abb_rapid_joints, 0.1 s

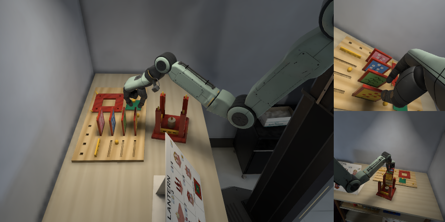R joints 47 16 96 9 -74 -17, 526 -409 173, 1 -5 -100, 87 -50 4, 9, tips 19 36 148, 21 77 150, 8 51 89, -13 48 79. Torso joints 749. Base. Camera 648 402 846, -24 -71 -66, -96 29 3
MoveAbsJ [47.1,16.3,96.2,9.5,-74.4,-17.2], vmax, fine, tool0;
g_MoveTo 9.3;
Set_thumb [19.3,35.7,148.5];
Set_index [20.6,76.9,150.5];
Set_middle [8.2,51.3,88.5];
Set_ring [-13.5,48.4,79.3];
Set_torso [749.1];
Set_base [0.0,0.0,0.0];

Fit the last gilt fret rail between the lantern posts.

MoveAbsJ [43.1,20.5,88.0,8.8,-70.1,-15.7], vmax, fine, tool0;
g_MoveTo 9.5;
Set_thumb [19.4,36.0,148.6];
Set_index [20.6,75.9,150.4];
Set_middle [8.2,52.1,89.8];
Set_ring [-13.5,48.3,79.2];
Set_base [0.1,0.0,0.0];
